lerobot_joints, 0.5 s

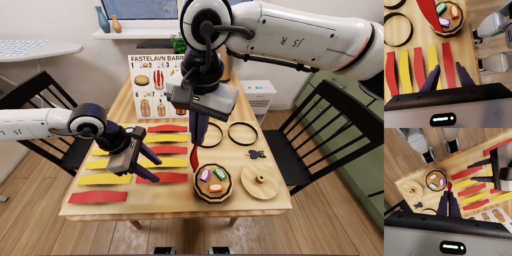R joints 98 17 -81 104 -80 99 -63, 377 -16 232, 1 1 -100, 48 88 1, 5. L joints 92 55 -108 124 -89 55 -23, 362 120 78, 0 -38 -93, -100 -1 1, 51. Torso joints 322. Base. Head 0 49. Camera 148 -1 538, 66 0 -75, 0 -100 0
{"right_j1.pos": 97.8, "right_j2.pos": 17.0, "right_j3.pos": -81.0, "right_j4.pos": 104.4, "right_j5.pos": -80.2, "right_j6.pos": 98.6, "right_j7.pos": -62.7, "right_grip.pos": 4, "left_j1.pos": 91.6, "left_j2.pos": 54.6, "left_j3.pos": -108.2, "left_j4.pos": 123.5, "left_j5.pos": -89.4, "left_j6.pos": 54.9, "left_j7.pos": -23.5, "left_grip.pos": 40, "t1.pos": 321.9, "forward.pos": 0.0, "left.pos": 0.0, "turn_left.pos": 0.0, "pan.pos": -0.1, "tilt.pos": 48.7}

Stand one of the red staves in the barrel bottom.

{"right_j1.pos": 97.5, "right_j2.pos": 17.3, "right_j3.pos": -81.1, "right_j4.pos": 104.9, "right_j5.pos": -80.3, "right_j6.pos": 98.5, "right_j7.pos": -62.7, "right_grip.pos": 0, "left_j1.pos": 91.5, "left_j2.pos": 51.7, "left_j3.pos": -109.1, "left_j4.pos": 124.4, "left_j5.pos": -93.7, "left_j6.pos": 55.8, "left_j7.pos": -17.1, "left_grip.pos": 40, "t1.pos": 322.5, "forward.pos": -0.2, "left.pos": 0.0, "turn_left.pos": 0.0, "pan.pos": -0.3, "tilt.pos": 48.7}
